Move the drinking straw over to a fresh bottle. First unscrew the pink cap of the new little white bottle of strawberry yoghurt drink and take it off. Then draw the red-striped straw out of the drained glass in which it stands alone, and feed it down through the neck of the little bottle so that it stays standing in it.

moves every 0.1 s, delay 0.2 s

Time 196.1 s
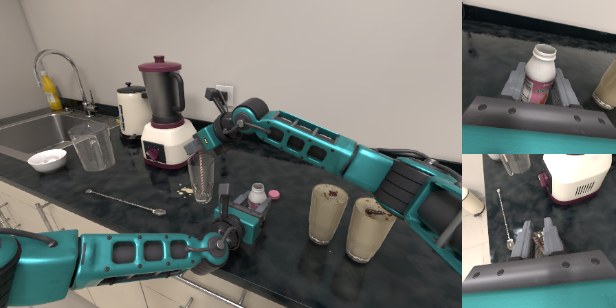C528 R472572387432558546556500583019e568555321 L517596366551514585586500449044e434554283

hold
R500500500500500500497
hold
R500500500500500500497
hold
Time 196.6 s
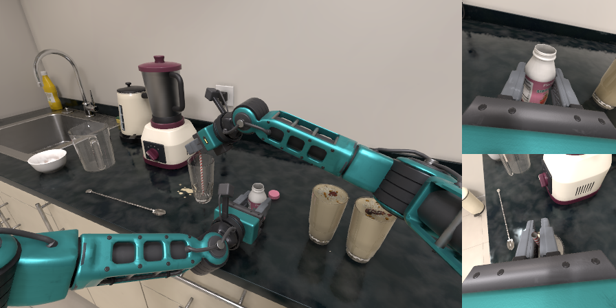C528 R472572387432558546556500583010e568555321 L517596366551514585586500449044e434554283

hold
R500498500
R500485500
R500469500
R500457499
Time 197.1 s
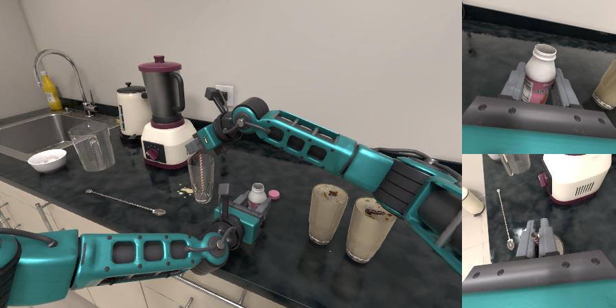C528 R472571387433558546556500583009e568555321 L517596366551514585586500449044e434554283

R500451499
R501447499500502500500
R506447498500504500500
R520457492500506500500
R535471484500507500500
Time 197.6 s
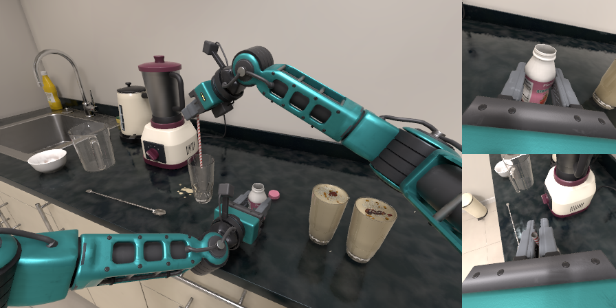C528 R472545387433557548558500582009e566544324 L517596366551514585586500449044e434554283

R546485479500509500500
R549497477500509500500
R549504477500508500500
R547506478499508500500
R538514482499506500500e538501476
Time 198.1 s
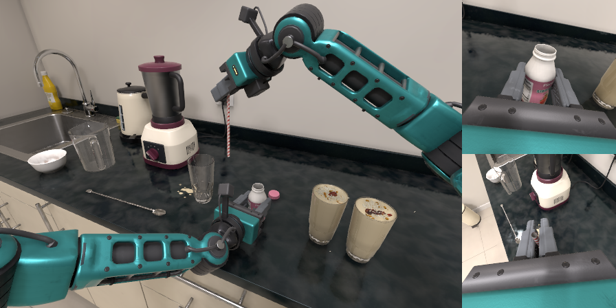C528 R494534377441557557570499572009e582539320 L517596366551514585586500448044e434554283

R526522487500504500500
R514524493
R506522497
R502513499
hold
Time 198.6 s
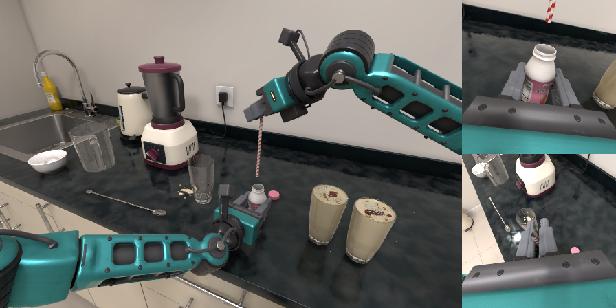C528 R509543369446557562576500566009e600542308 L517596366551514585586500449044e435555282

hold
hold
R499507500
R499515500
R500521500
R500523500
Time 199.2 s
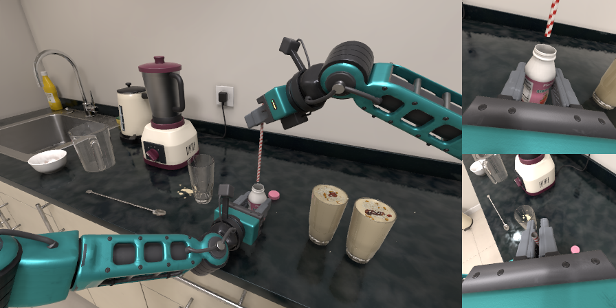C528 R510547369446557562575500566009e601543307 L517596366551514585586500449044e435555283

R500526500
R501528500
R501528500
R500526500
R499523500
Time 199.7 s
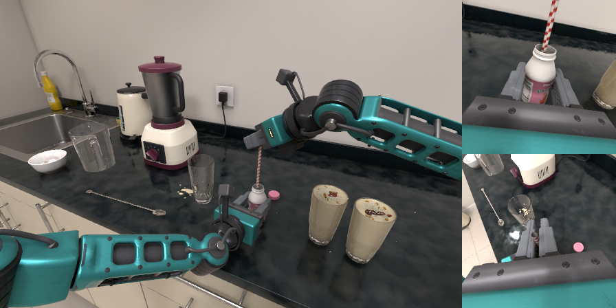C528 R510560369446557562575500566009e604547304 L517596366551514585586500449044e435555282

R500519500
R500515500
R500511500
R500506500
R500502500
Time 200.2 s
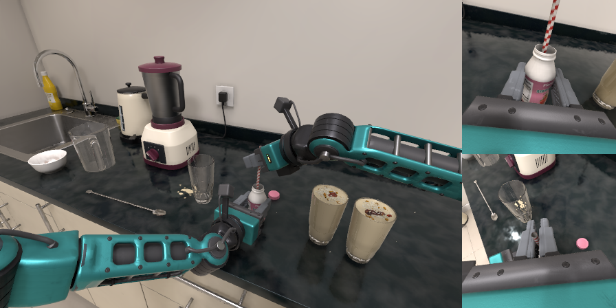C528 R510572369446557562575500566009e605550303 L517596366551514585586500449044e435555282

hold
hold
R500500500500500500537 L500500500500500500526
hold
hold
hold
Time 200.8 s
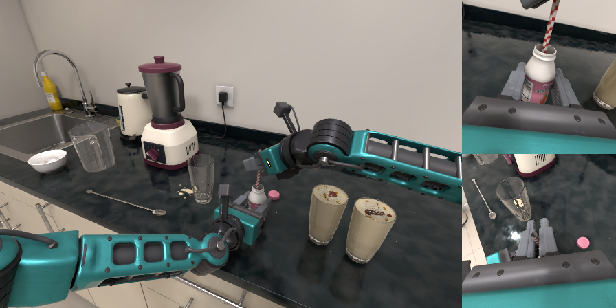C528 R510574369446557562575500566009e605551302 L517596366551514585586500449044e435555282

hold
hold
hold
hold
R502501498498501498500 L497499495
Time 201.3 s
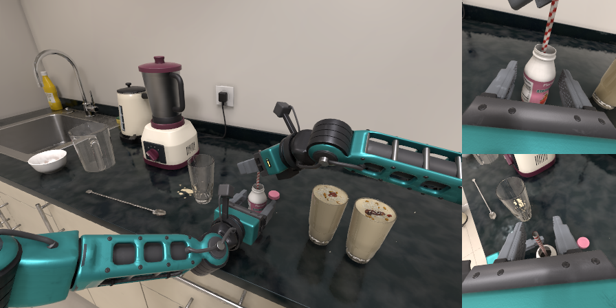C528 R510574369446557562575500566046e605551302 L517596366551514585586500449070e435555282

R505504494495503496500 L492498487
R506508491492504494500 L487495479
R507512491490504492500 L484493473
R506515493489504491500 L482492471
R505516495489504492500e490497510 L482490471
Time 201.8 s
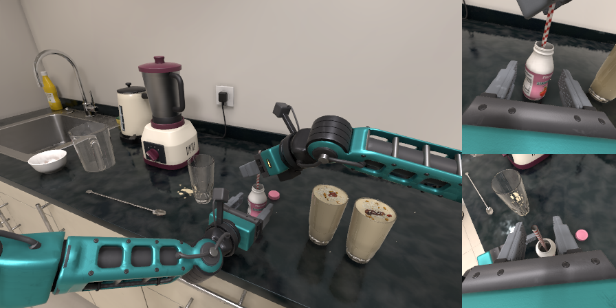C528 R511575367452564560578500563046e604550303 L513595360551514585586500449070e429553282

R504515497490504493500 L483488473e477487494
R503513498491504494500 L486489476e480486494
R501512498492503495500 L489491481
R502511499493503495500 L491492486
R501508499495502496500 L494494491
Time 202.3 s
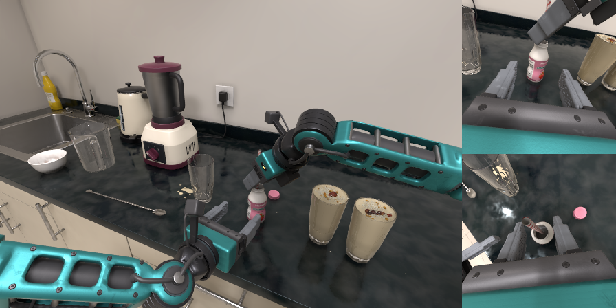C528 R514583364466581548582500557046e599550308 L504590345551514585586500449070e415546278

hold
L500499499
L500500500
hold
R500500501500500500496
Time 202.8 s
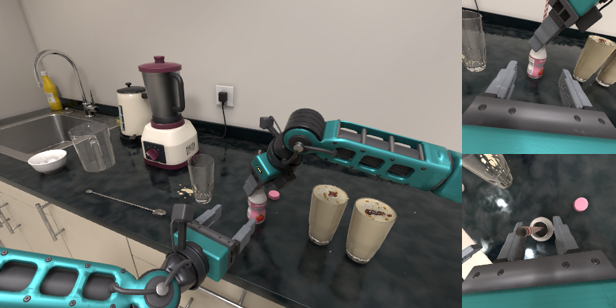C528 R514587364472586543584500555046e596550310 L501587340551514585586500449070e411544277

hold
R500500500
R500500499500500500496
hold
R500500500500500500496
hold
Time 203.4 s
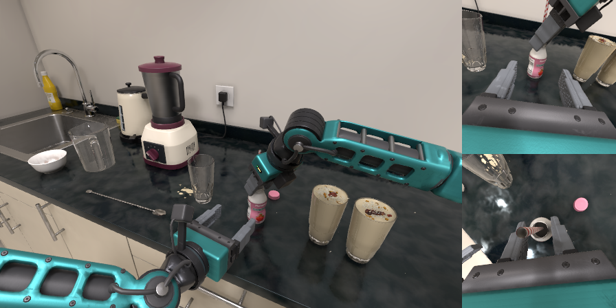C528 R514587364472586543584500555039e596550310 L501587340551514585586500449070e411544277

R500500500500500500496
hold
R500500500500500500496
hold
R500500500500500500496
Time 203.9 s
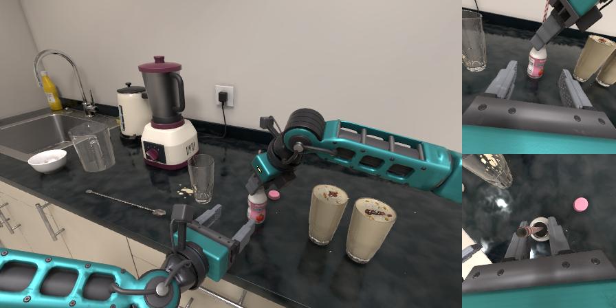C528 R514587364472586543584500555029e596550310 L501587340551514585586500449070e411544277

hold
R500500500500500500496
R502497501
R507492503
R514490505500501500506
R523493507500502500500
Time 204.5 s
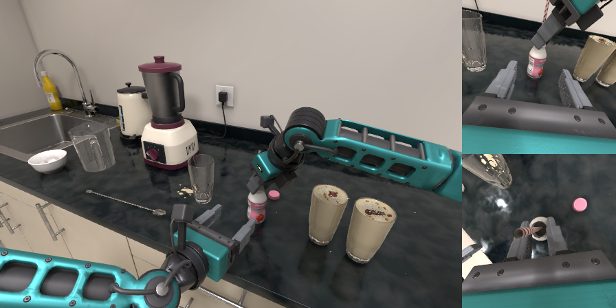C528 R515586364472586543584500555027e596550310 L501587340551514585586500449070e411544277

R531496510500504500500
R536499512500506500500
R539500513500507500506
R541500514500508500500
R541500514500509500500
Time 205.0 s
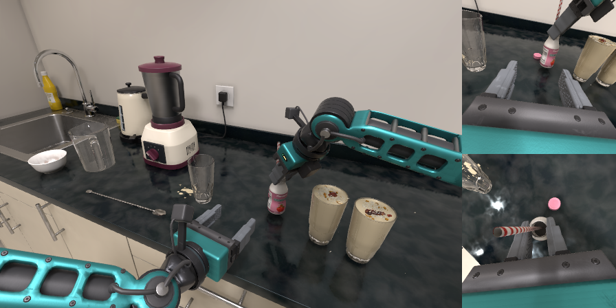C528 R531583370475586545588500548027e603547305 L501587340551514585586500449070e411544277

R541500514500509500500
R541500514500509500500
R541500514500510500500
R540500515501510500500
R540500515501509499500
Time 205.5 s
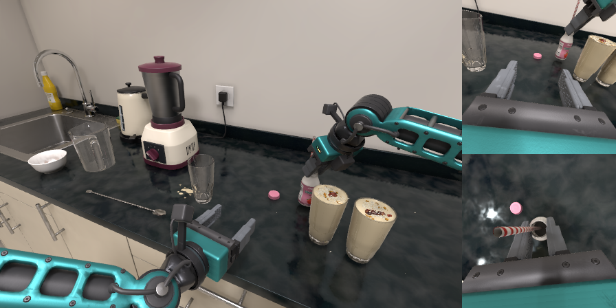C528 R554583378483586548595500533027e611544297 L501587340551514585586500449070e411544277

R541500515500509499500
R540500515500509500500
R538500514500508500500
R536501513500506500500
R531502511500504500500
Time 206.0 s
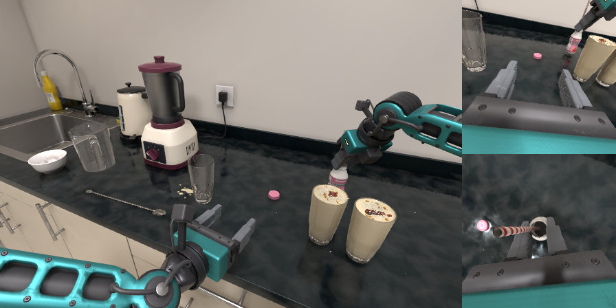C528 R576583386492586551599500515027e614542293 L501587340551514585586500449070e411544277

R524504509
R516506506
R509508503
R504507501
hold
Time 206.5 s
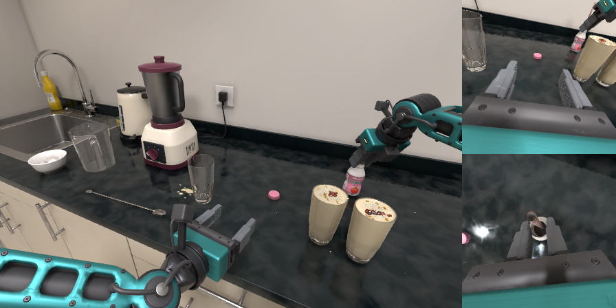C528 R589585391494586551599500511027e614542293 L501587340551514585586500449070e411544277

hold
hold
R501502500500501500522
hold
R500502500
hold
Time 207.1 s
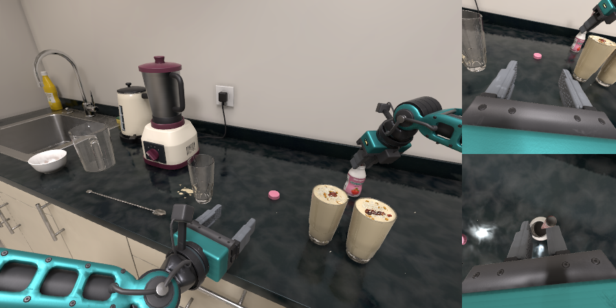C528 R590586392495585552600500510027e614542293 L501587340551514585586500449070e411544277

hold
hold
R500495496
R501486488
R502478480
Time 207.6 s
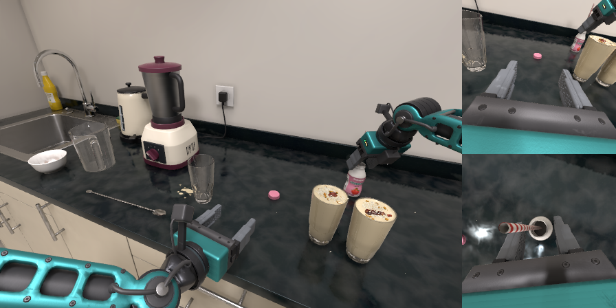C528 R590587391495586551600500510049e614543293 L501587340551514585586500449070e411544277

R502474473
R503474468
R503475465
R503478465
R503481468e509488474
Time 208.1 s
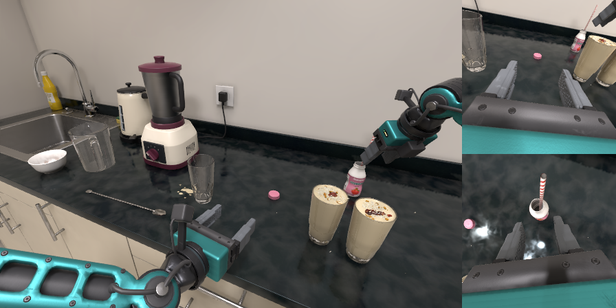C528 R592574378495585552600500510049e620536283 L501587340551514585586500449070e411544277

R503485473
R502489478
R501493485
R500496493
hold
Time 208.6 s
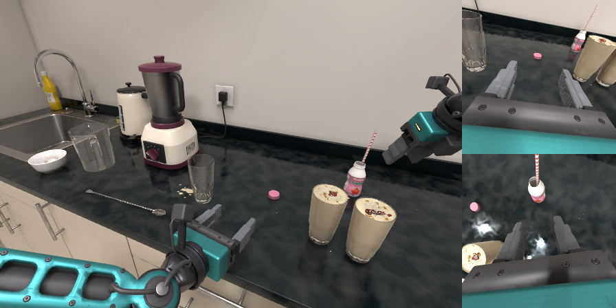C528 R593565362495585552600500510049e625529268 L501587340551514585586500449070e411544277

hold
hold
hold
hold
hold
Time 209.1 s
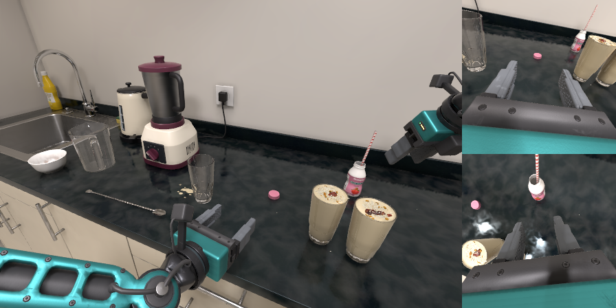C528 R593564361495586551600500510049e626528266 L501587340551514585586500449070e411544277

hold
hold
hold
hold
hold
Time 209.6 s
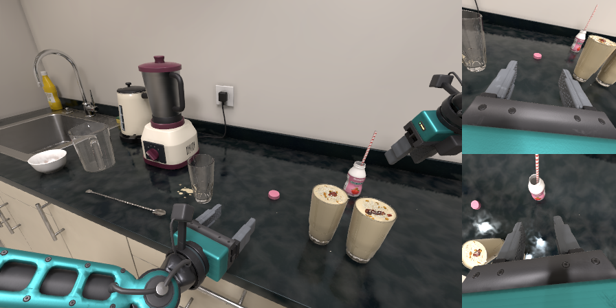C528 R593564361495586551600500510049e626528266 L501587340551514585586500449070e411544277

done
